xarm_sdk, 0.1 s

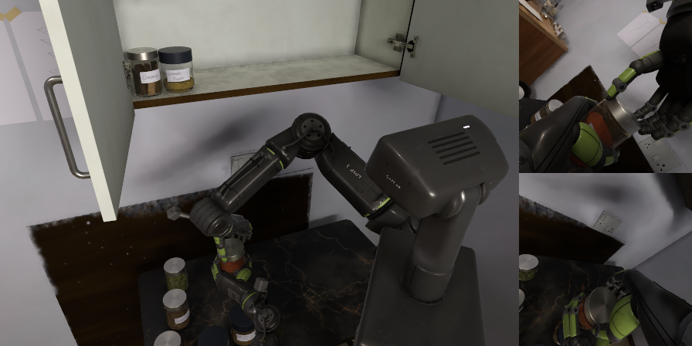R 464 -149 350, -2 -5 -100, 11 -99 5, 64, tips 12 8 124, 22 86 125, 3 87 125, -13 81 122, -28 83 109. L 466 -173 288, 37 -93 1, -93 -37 2, 50, tips 17 -13 123, 20 -80 124, 4 -76 126, -13 -79 122, -30 -96 107. Camera 102 461 1000, 35 -78 -51, -91 -41 0
right.set_servo_cartesian([463.6, -148.5, 349.7, 177.1, 1.5, 6.3])
right.set_gripper_position(565)
right.move_thumb(11.7, 8.1, 124.1)
right.move_index(22.2, 86.4, 125.1)
right.move_middle(3.3, 87.4, 125.3)
right.move_ring(-13.1, 80.5, 121.5)
right.move_little(-27.8, 83.2, 109.2)
left.set_servo_cartesian([466.3, -173.2, 288.4, 56.8, -88.9, 54.8])
left.set_gripper_position(446)
left.move_thumb(16.7, -12.5, 122.7)
left.move_index(20.0, -79.6, 124.1)
left.move_middle(3.6, -76.2, 125.6)
left.move_ring(-12.6, -79.0, 121.7)
left.move_little(-29.6, -96.4, 106.6)

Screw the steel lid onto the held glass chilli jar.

right.set_servo_cartesian([463.9, -149.0, 350.1, 176.9, 1.4, 4.6])
right.set_gripper_position(569)
right.move_thumb(11.5, 5.9, 124.1)
right.move_index(22.2, 88.4, 125.1)
right.move_middle(3.3, 89.4, 125.3)
right.move_ring(-13.1, 82.6, 121.5)
right.move_little(-27.8, 85.2, 109.2)
left.set_servo_cartesian([466.4, -173.0, 288.9, 59.7, -89.1, 53.7])
left.set_gripper_position(312)
left.move_thumb(17.8, -56.7, 110.0)
left.move_index(20.2, -56.4, 120.2)
left.move_middle(4.3, -61.0, 121.3)
left.move_ring(-12.5, -73.5, 120.8)
left.move_little(-29.5, -94.3, 107.5)
